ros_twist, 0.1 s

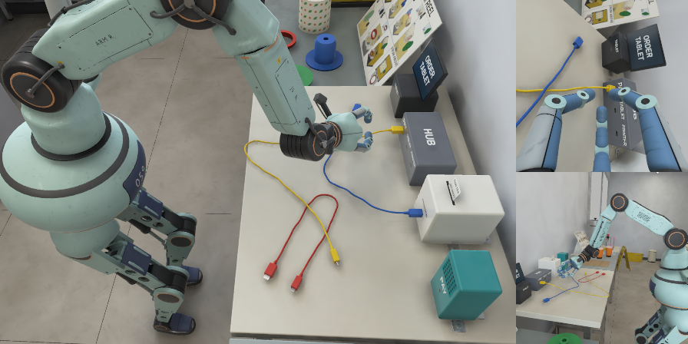R 612 101 96, 59 64 -49, 80 -41 43, 24, tips 0 -20 147, 17 10 147, -18 10 147. Base. Camera 434 -619 812, -7 63 -78, 100 5 -5

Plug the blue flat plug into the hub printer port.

twist: {linear: {x: -0.036, y: 0.190, z: -0.033}, angular: {x: -0.02, y: -0.05, z: 0.87}}
gripper: {position: 0.025}
thumb: {thumb_x: 0.000, thumb_y: 0.000, thumb_z: 0.000}
index: {index_x: 0.000, index_y: 0.000, index_z: 0.000}
middle: {middle_x: 0.000, middle_y: 0.000, middle_z: 0.000}
cmd_vel: {linear: {x: 0.000, y: 0.000}, angular: {z: 0.00}}
